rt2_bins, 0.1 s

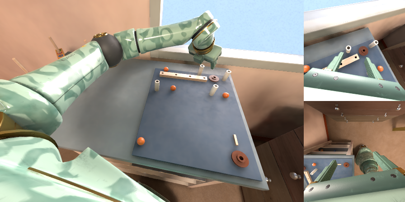R 390 -362 257, 0 0 -100, -84 -54 0, 110. L 697 64 115, 56 -18 -81, -28 -96 3, 65. Base. Head 30 52. Camera 171 37 433, 53 31 -79, 50 -87 0

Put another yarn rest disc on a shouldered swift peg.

0 128 128 128 128 128 128 0 138 116 120 128 125 123 105 128 128 128 128 128
